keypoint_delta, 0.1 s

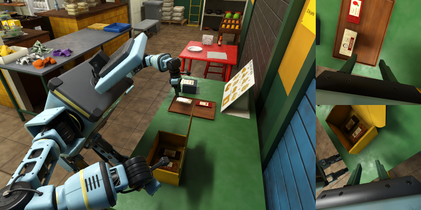R -26 650 428, 13 89 44, 70 23 -68, 40. L 150 680 1125, 21 97 -8, -28 -1 -96, 65. Base. Camera 810, 1 57 82, 100 -1 0

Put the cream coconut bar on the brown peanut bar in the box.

R500500500 L512508558495501501502499498 B500500500
